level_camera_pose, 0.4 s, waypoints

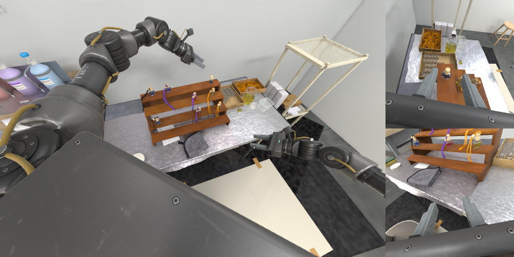R 314 572 321, -75 47 46, 53 0 85, 48. L 52 379 703, 82 57 8, 9 1 -100, 46. Camera 696, 0 82 57, 100 0 0
R579643330425547546553500585048 L513595426582557508509501400046

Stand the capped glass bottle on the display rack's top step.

L510592426582557507509499400046
